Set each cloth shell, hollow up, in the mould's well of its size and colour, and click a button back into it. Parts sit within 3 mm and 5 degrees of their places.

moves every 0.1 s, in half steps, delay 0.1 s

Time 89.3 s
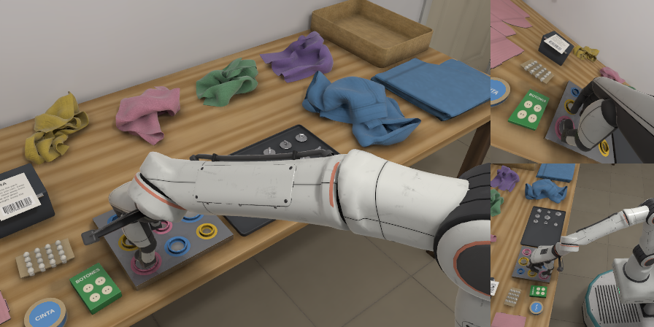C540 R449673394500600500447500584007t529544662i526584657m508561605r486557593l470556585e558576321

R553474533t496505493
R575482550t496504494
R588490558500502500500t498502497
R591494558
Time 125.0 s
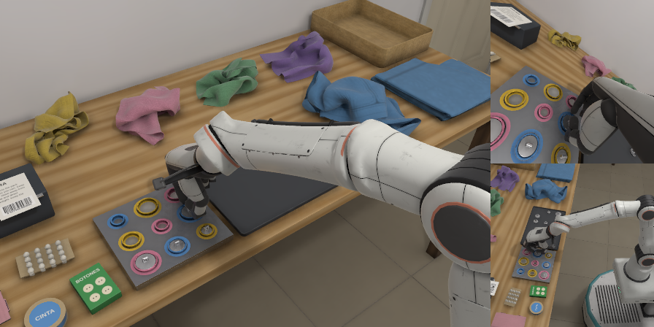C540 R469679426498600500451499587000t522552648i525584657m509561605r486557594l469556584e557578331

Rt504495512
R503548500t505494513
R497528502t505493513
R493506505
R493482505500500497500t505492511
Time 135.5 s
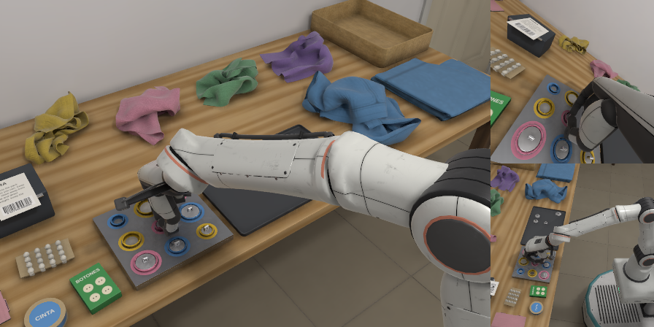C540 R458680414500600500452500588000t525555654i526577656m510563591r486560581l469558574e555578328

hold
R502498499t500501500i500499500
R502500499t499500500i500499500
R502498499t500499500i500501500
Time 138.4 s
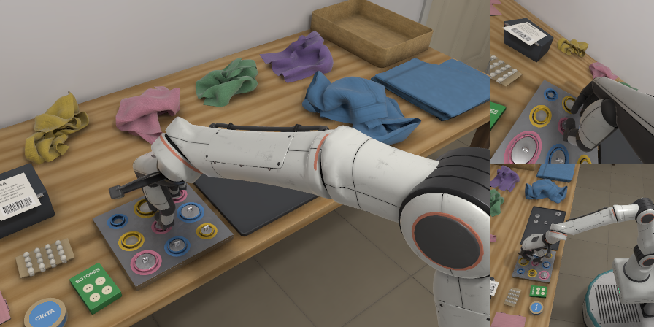C540 R454676418500600499452501588006t527545662i525584657m509561605r486557594l470556585e553579330

R522460521503482500500t498503496
R541474540500476500500t496507492
R557484555498472501500
R564490562500470503500t498503496
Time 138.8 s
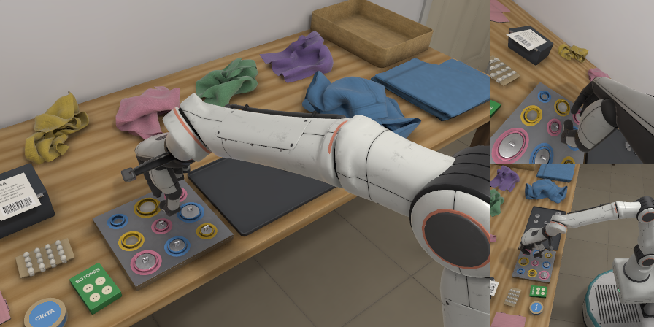C540 R460669424501600500440501580004t526548657i525584657m509561605r486557594l470556585e557578331

R565490564501470502500
R564494565501470502500
R568496567501468502500
R572498569500468500500
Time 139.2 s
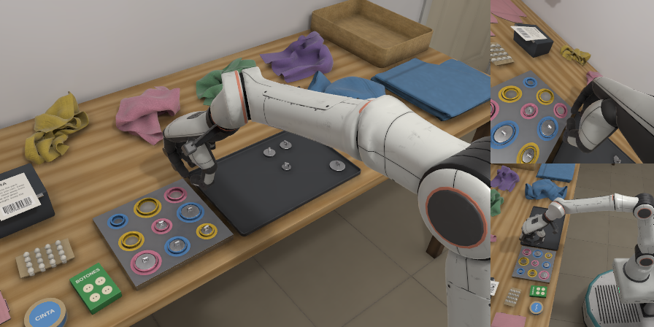C540 R474668438500600500424500565002t525549655i525584657m509561605r486557594l470556585e560580338

R575496574500466500500
R576498576500464503500
R580500581501462502500
R583502581500462500500
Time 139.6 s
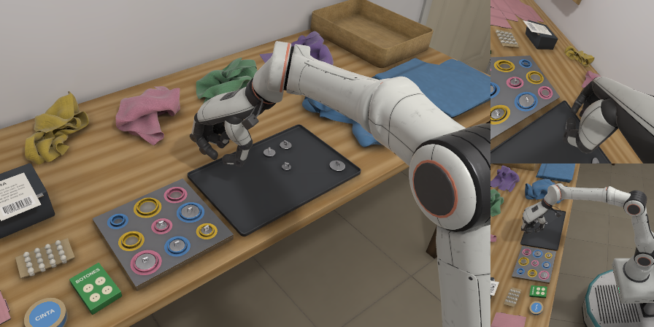C540 R490667455499600500410500543002t525549655i525584657m509561605r486557594l470556585e561586353

R580504578500464500500
R579506576500464500500
R567510566500464500500
R553514553499464498500
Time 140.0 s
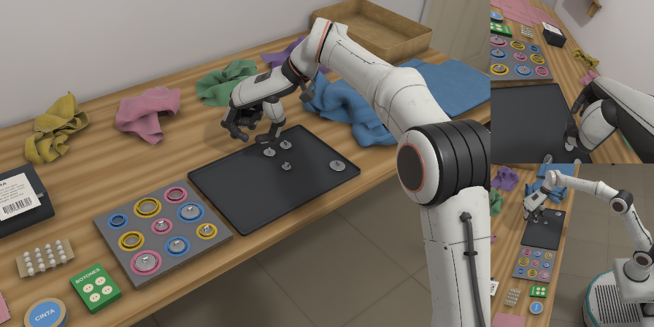C540 R507668472499600500401499516002t525549655i525584657m509561605r486557594l470556585e564601373

R534514534499472498500
R521512519500480497500
R510508507
R502504499500496500500
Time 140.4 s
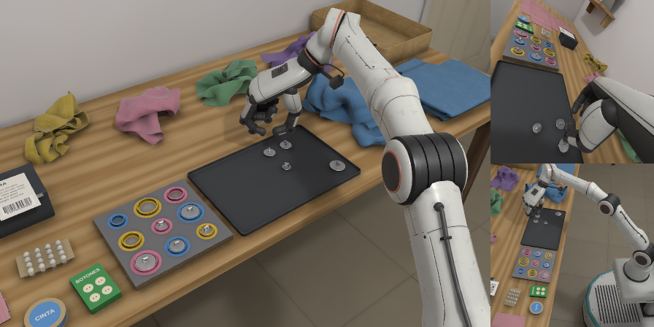C540 R514671479499600500400499497002t525549655i525584657m509561605r486557594l470556585e565614384

hold
hold
hold
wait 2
R498496497
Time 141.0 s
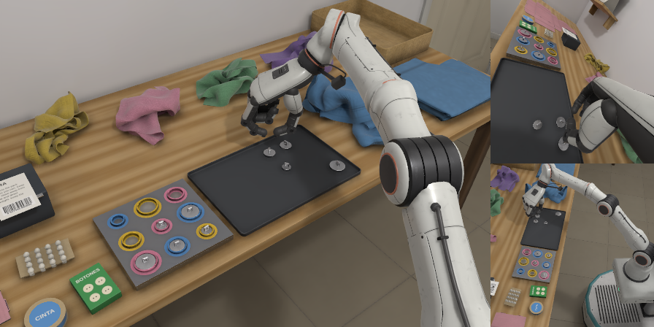C540 R514672479499600500400499496002t525549655i525584657m509561605r486557594l470556585e565614384

Ri501500500m499501500
hold
Ri499500500
Ri499500500
R500504497m501500500
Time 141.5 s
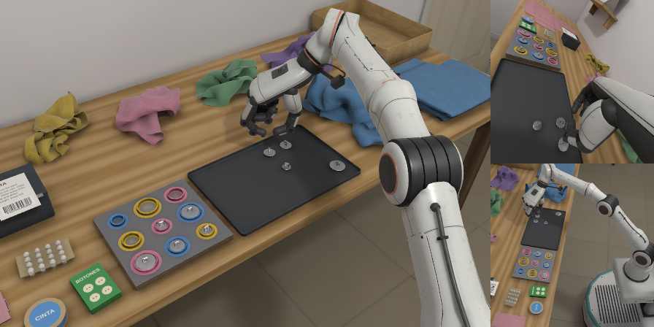C540 R514672479499600500400499496002t525549655i525584657m508562605r486557594l470556585e565614384

R502518496i501499500m500500501
R502532496
R502542496m499500500
R500540497i499500500m501500500
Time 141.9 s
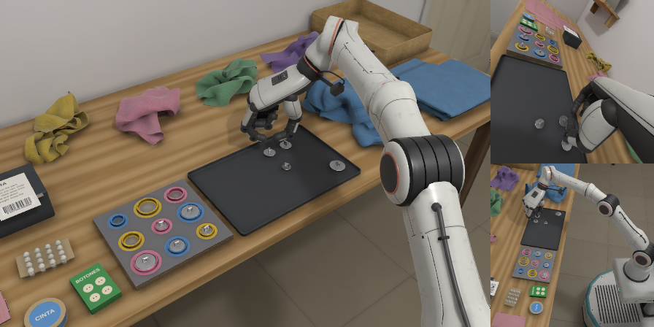C540 R514678479499600500400499496002t525549655i526584657m508562606r486557594l470556585e565613383

R500534497m501500500
R500522497
R500510497
hold
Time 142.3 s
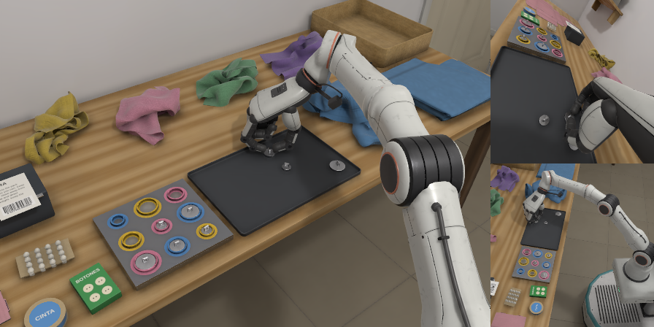C540 R514684479499600500400499496002t525549655i525584657m509562605r486557594l470556585e565613384

hold
Rt500505500i501495500
hold
Rt500505500i501495500
Rt500504500i500495500
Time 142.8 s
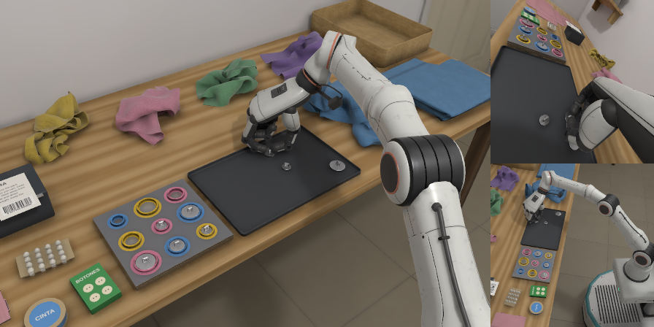C540 R514684479499600500400499496000t525554655i526580657m509562606r486557594l470556585e565613383

Ri500495500
Rt500500499i500498499m500500499r500500499
Rt501502497i501497497m500500496r500500496l500500497
Rm500499495l501500496
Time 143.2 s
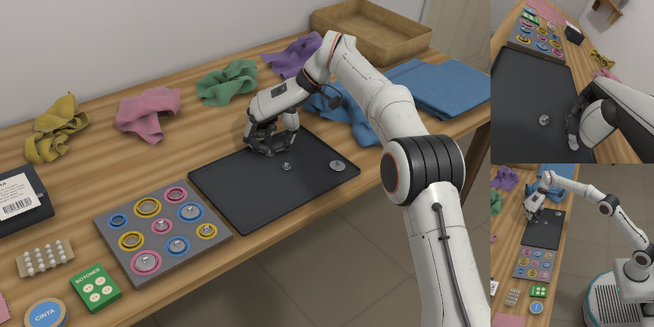C540 R514684479499600500400499496000t524554655i526577657m509562605r486557593l470556584e565613383

R499494498t500505498i500496498m500500495r500500496
R499484498t500504499m500500495r500500496l501501496
R500472497500502500500m500500496r500500496
R500454497500508500500m500500496r500501496l500501497
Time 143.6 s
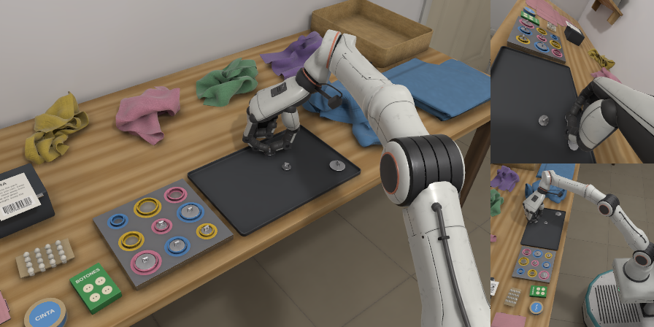C540 R514682479499600500400499496000t525555654i526577657m509562598r486557588l470557579e565613383

R491446487500516500500m500500496r500501496l500501497
R467450464502524499500
R445462441500528497500m500501497r499501497l500501497
R432474426500528500500
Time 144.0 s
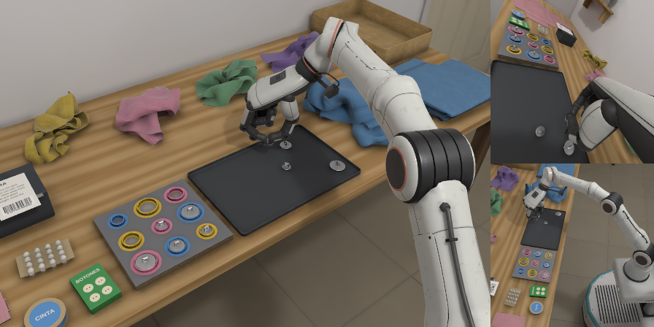C540 R509672474500600500401500510000t525555654i526577657m510562593r486558583l470558575e564600372

R427486419500528500500r499502499
R422492415500528500500
R422492415502528499500
R426494418502528499500
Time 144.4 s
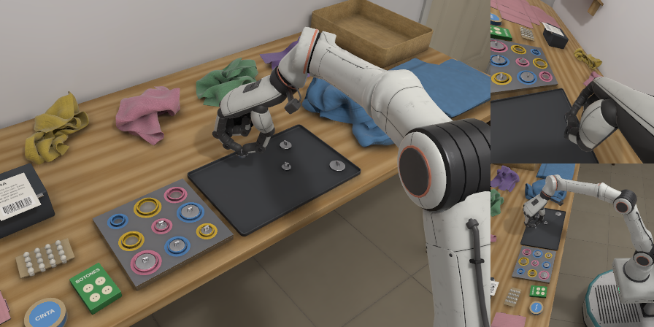C540 R493670457500600499405500531000t525555654i526577657m510563592r485559582l469559574e561586354

R423496417501528502500
R425498419500528500500
R423498417500528500500
R426498418500528500500
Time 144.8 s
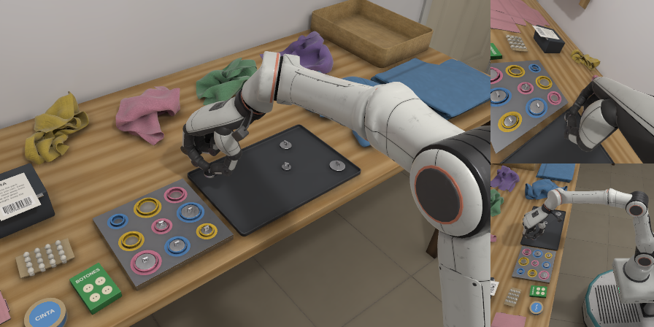C540 R477669439500600500414501551000t525555654i526577657m510563592r485559582l469559574e559580339

R429500421500528500500
R428500424500528500500
R429502425500526500500
R432504426500526500500
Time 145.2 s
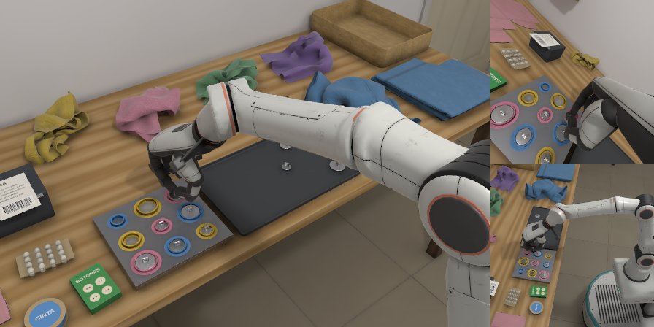C540 R460669422500600500426500568000t525555654i526577657m510563592r485559582l469559574e557578330

R434506429500528500500
R443508437501528502500
R455512451501528502500
R471512469500522500500
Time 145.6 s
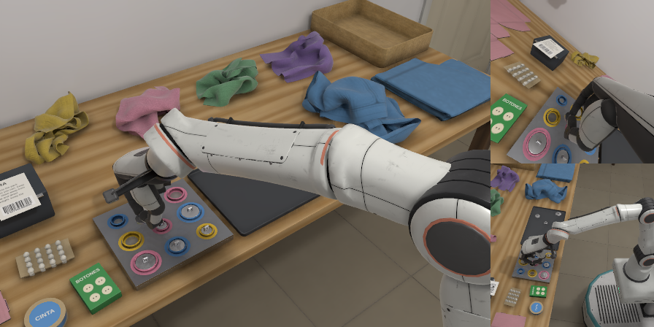C540 R447671407500600500441500581000t525555654i526577657m510563592r485559582l469559574e552578327

R484512484500514500500
R495508493
hold
R502496499
